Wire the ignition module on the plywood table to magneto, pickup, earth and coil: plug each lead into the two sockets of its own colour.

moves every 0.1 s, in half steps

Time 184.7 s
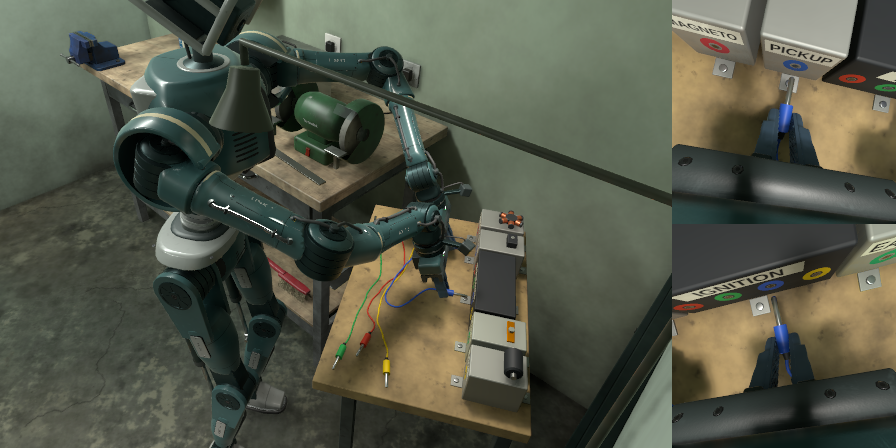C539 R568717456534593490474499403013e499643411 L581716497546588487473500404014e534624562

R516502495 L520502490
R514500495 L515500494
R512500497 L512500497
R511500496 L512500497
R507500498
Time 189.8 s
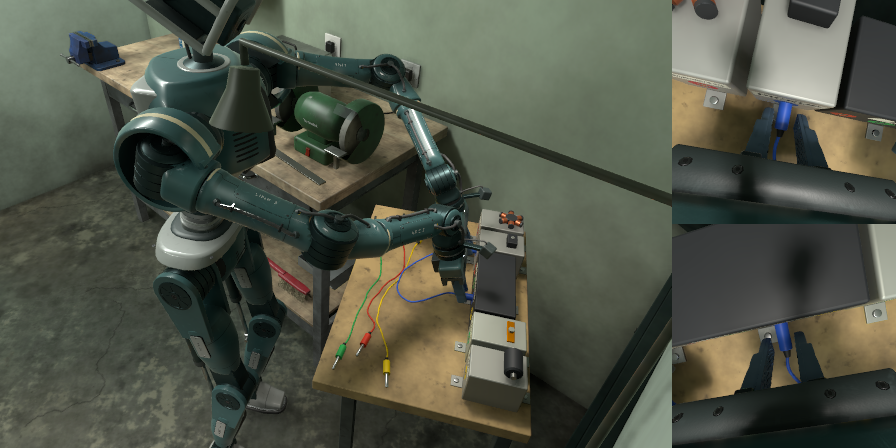C539 R578716454534594490474499403025e501643417 L591715494545588487474500404026e535626556

R476466504501508498500e501478476 L478466508500492500500e501468516
R469462504500516497500 L471464511498484499500
R464470497498526496500 L469472514500474497500
R460484489498534496500 L470484520501468498500
R456494481498536496500 L470492522501466498500
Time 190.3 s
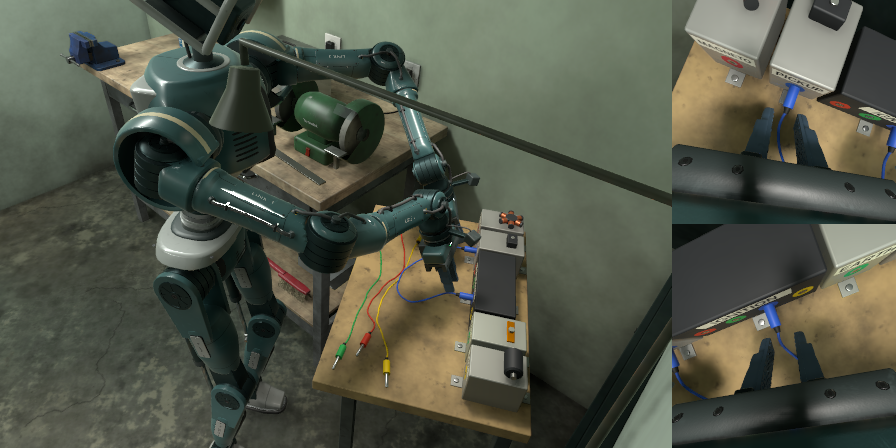C539 R570708453534592482456499410025e500639411 L584707497548588496492499400026e535620560

R454500477498538496500 L469500527500464497500
R454502477497538498500 L469502527500464497500
R454504477497538498500 L469504527501464498500
R454504477497538498500 L468502526501464498500
R454504477497538498500 L468502526500464497500
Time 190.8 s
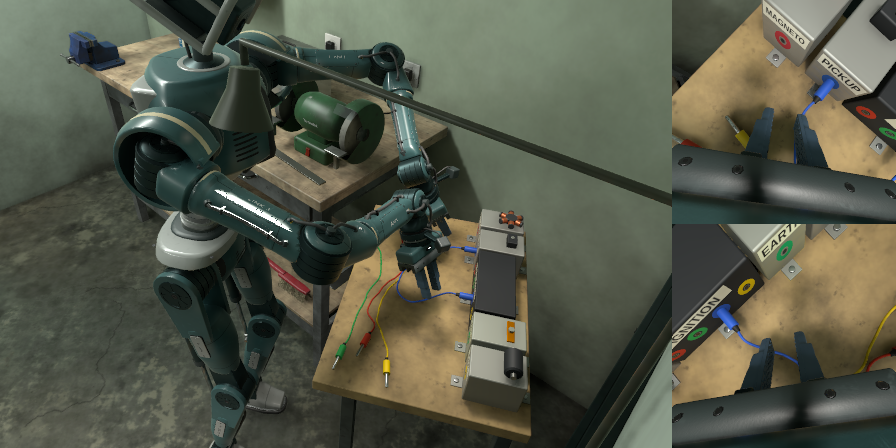C539 R557709447529590469428499431025e497641406 L575707505548587512525500403026e534621561

R454502477495538496500 L468502528501464498500e501502496
R454502477495538496500e496504492 L468504528501464498500e501502493
R454502477496538499500 L469502527501464498500
R454502477496538499500 L468502526501464498500
R454502477496538499500 L468502526501464498500
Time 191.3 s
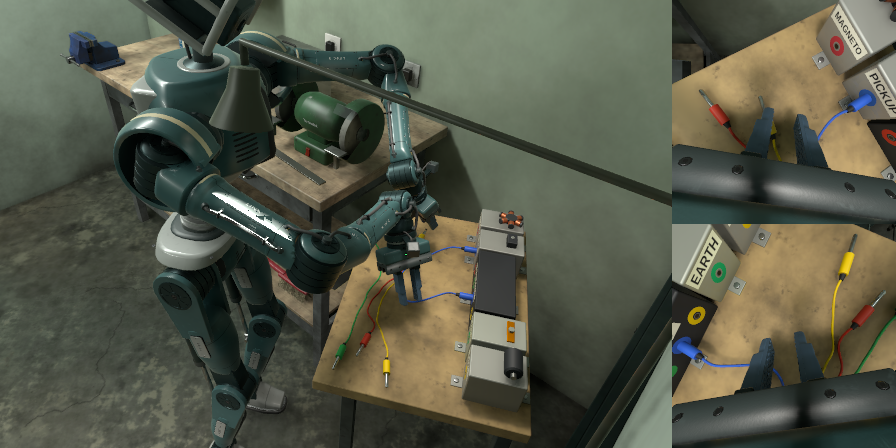C539 R545709441518588456408499460025e495643403 L567708512543585529556499417026e535622560

R454504477494538498500 L469504527501464498500
R454504477494538501500 L469502527503462500500
R454502477494538501500e493504492 L469502527503464500500
R454502477494538501500e499486489 L468502526504464498500
R454504477494538501500e505476491 L469504527504464498500
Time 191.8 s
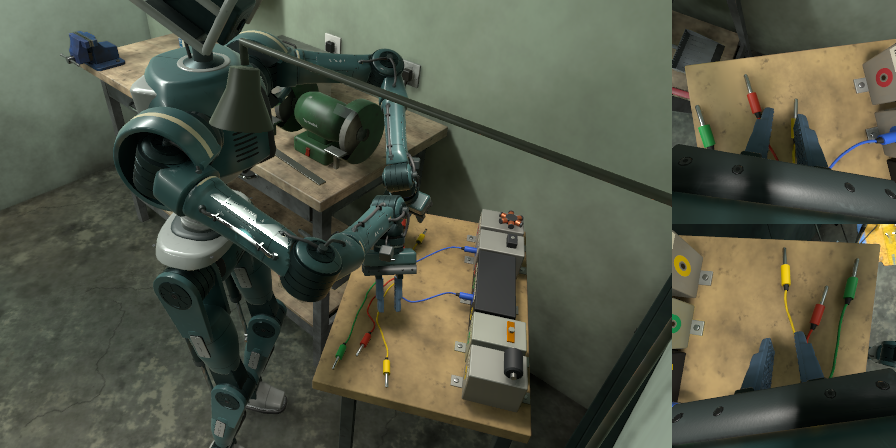C539 R532709435502585448400499495025e494644401 L558708519532584544581499441026e534625560

R456504479494538501500e505472491 L470504525501464498500
R461508482494536501500e503476492 L474510523501466498500
R470516487496534502500e506486502 L479518517503468500500
R483522492498526503500e505496506 L488522509502476501500
R495520496499516502500 L496520505500484500500
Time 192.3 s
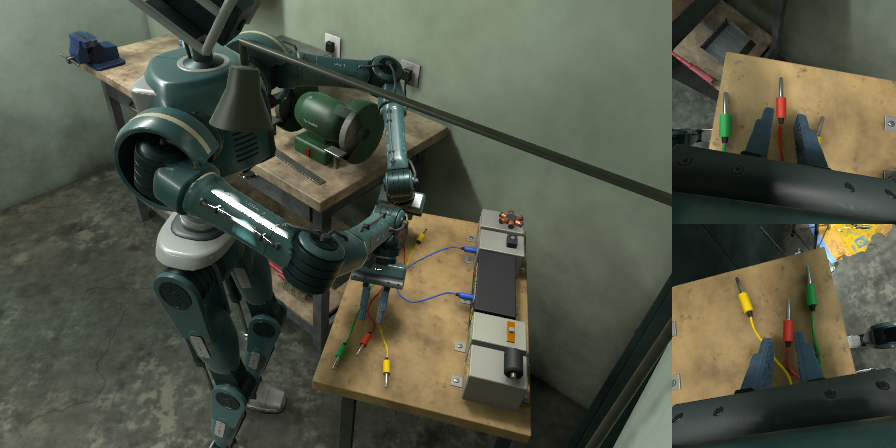C539 R523713430484583446403499526025e495640400 L552712524518583553595500467026e534629560

R498514499500508500500 L499514502
L500506500500498500500
hold
hold
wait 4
R503500500
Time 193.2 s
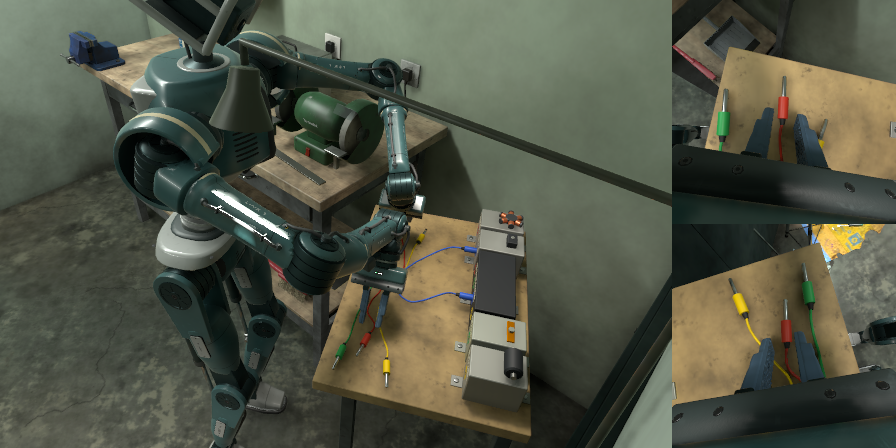C539 R523714430482583447404499530025e495641400 L552714524517583553596499471026e534630560

hold
R500500500
hold
R500498500 L498498499
R502490497497498500500 L502488494500502500500
R503480492497494500500 L508478486503504500500
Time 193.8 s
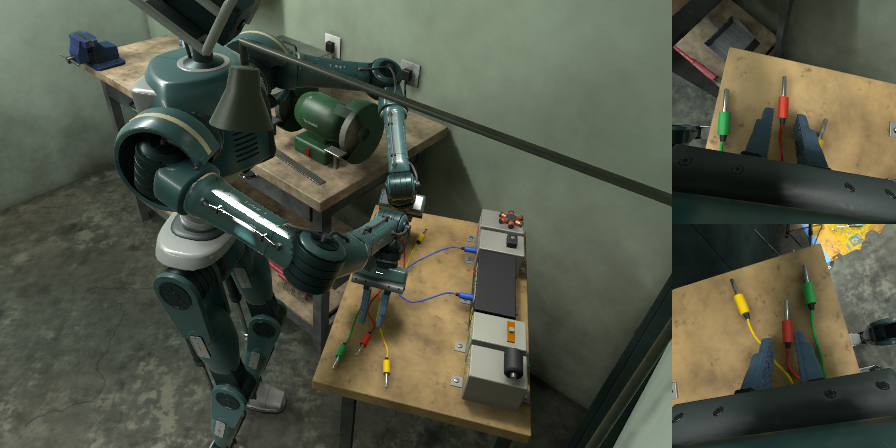C539 R523714430483582446404499529025e495640400 L552713524517583553595499470026e534630560

R510472477499490502500 L520472465503508500500
R518472461499486502500 L532476446503512500500
R527482445497484500500 L536494437503514500500
R531496438497482500500 L534518443503512500500
R527512445497482500500 L522528462501510498500e498516453
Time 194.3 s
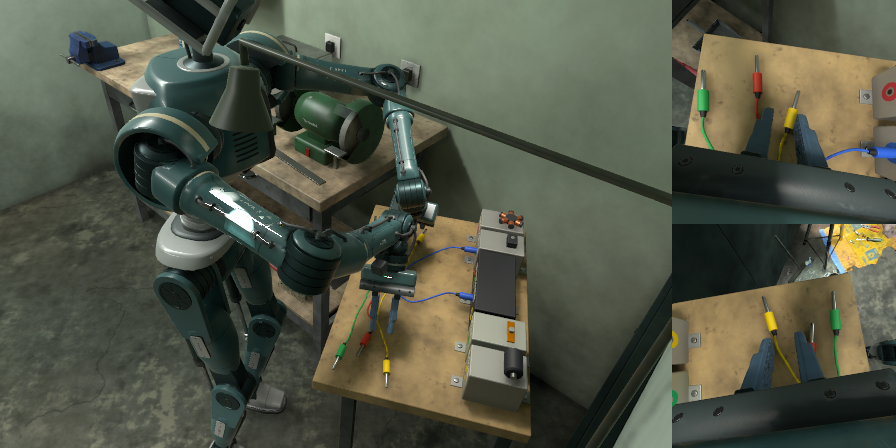C539 R529709419489581443401498516025e493635394 L560710511522581554592500461026e535630547

R520524457497484500500 L511528483501506498500e498508473
R511528476497488500500 L504518495e499506489
R505526491498492499500 L501506498500502500500
R500514500500496500500
R499504502
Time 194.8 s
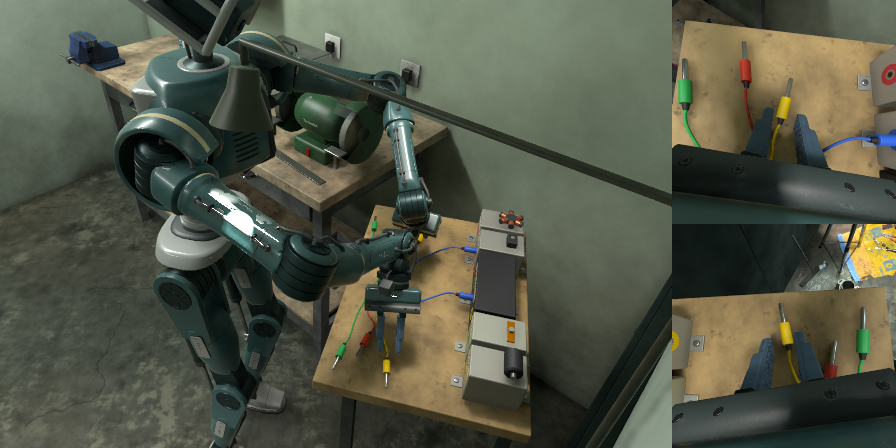C539 R532714413495580441400498507025e492636393 L561714508525581553591500458026e535632543

R500500500500500500500
hold
R500502500
R500508497 L500506503500502500500
R499514494 L502514507500504500500
R497524490 L506524512500506500500
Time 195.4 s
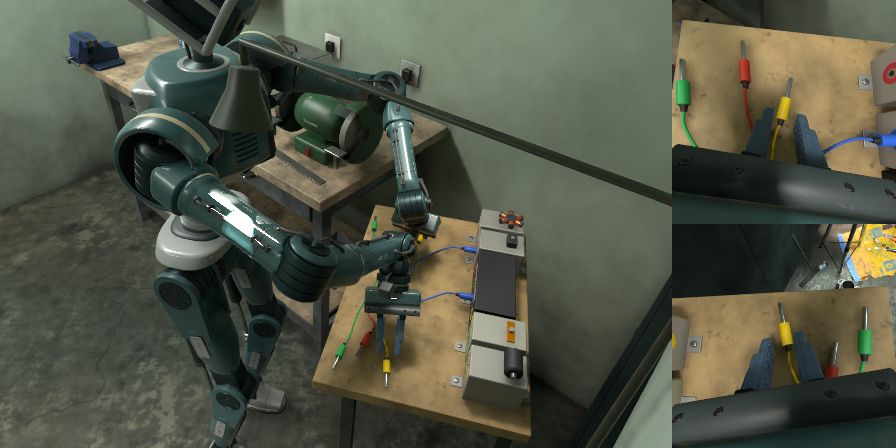C539 R531716412495580441400498507025e491637393 L561715509525581553590500456026e535632544

R497530488500502500500 L509530515501506498500
R499532484 L507532513503506500500
R500528487 L506528512
R499520492 L504520508500502500500
R501510496 L502510504
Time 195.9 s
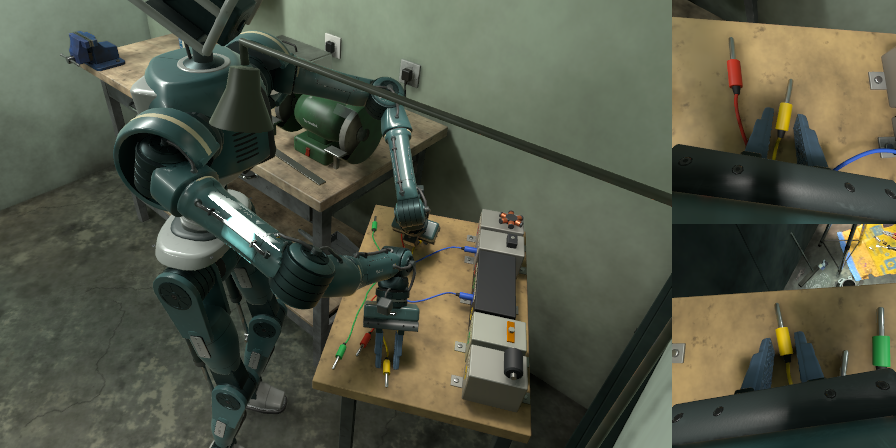C539 R531723409494580441400498507025e490641393 L563723512528580553588500453026e534636544

hold
hold
R500504497500500500475 L500502500500500500474
Re503494502
hold
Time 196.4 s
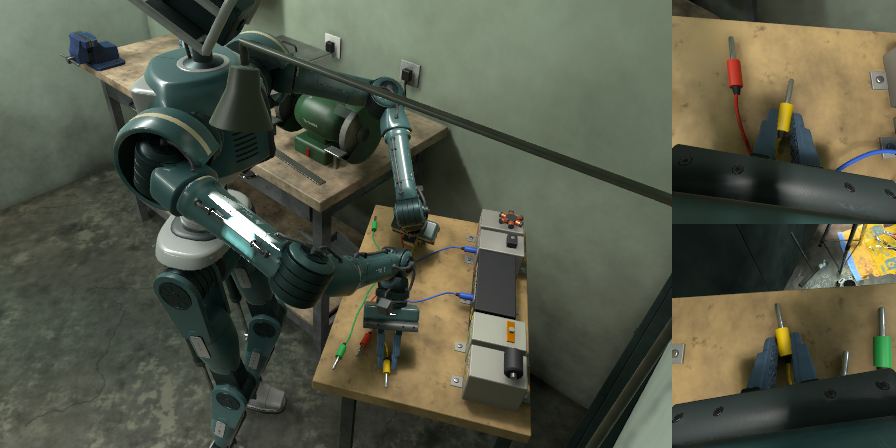C539 R531723409494580441400498507014e491640393 L563723512528580552588500453014e534636544

hold
hold
hold
R501500498 L502498501
R500492500500498500500 L502490501500502500500
R501476498500492500500 L500476497500508500500
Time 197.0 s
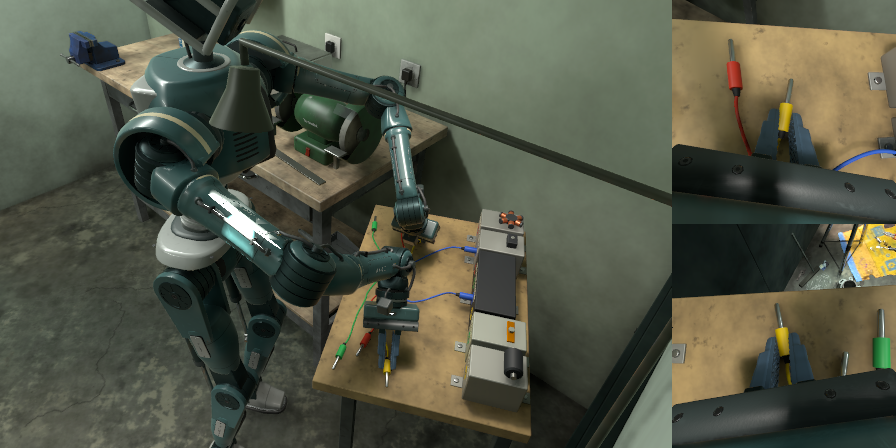C539 R531722409495580441400498506013e491640393 L563721513529580552587500452013e534635545

R506456499500482500500 L496458495500516500500
R510448500500474500500 L490448487500524500500
R514450498500468500500 L484450475500532500500
R520462497500464500500 L475462458500536500500
R524476496500462500500 L464476442500536500500
